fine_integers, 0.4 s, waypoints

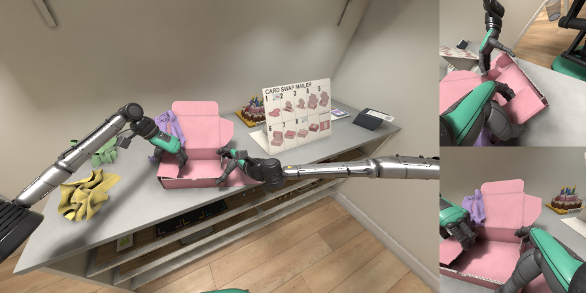R 519 -46 64, 17 69 -70, 99 -12 12, 96, tips 16 -20 119, 21 112 120, 8 116 120, -15 113 120, -28 106 101. L 542 131 69, 2 12 -99, 9 99 12, 56, tips 16 -10 124, 24 -81 125, 7 -80 125, -10 -40 61, -21 -39 55. Base. Head -6 33. Camera 149 -9 489, 75 -9 -66, -10 -99 1
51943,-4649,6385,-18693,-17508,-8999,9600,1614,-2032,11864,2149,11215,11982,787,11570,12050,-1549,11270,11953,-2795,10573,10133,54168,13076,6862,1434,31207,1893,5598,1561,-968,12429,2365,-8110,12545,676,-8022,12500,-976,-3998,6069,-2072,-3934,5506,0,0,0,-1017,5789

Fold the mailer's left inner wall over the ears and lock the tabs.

51970,-4581,6047,-18639,-17417,-8891,9600,1491,-2222,11668,2149,11615,11782,389,11769,11851,-1246,11766,11454,-2795,11473,9433,54147,12877,5262,1395,30602,5747,3807,1692,-4446,11781,2264,-6292,12339,591,-6114,12000,-973,-4094,5677,-2105,-4037,5234,-11,2,-3,-993,5791
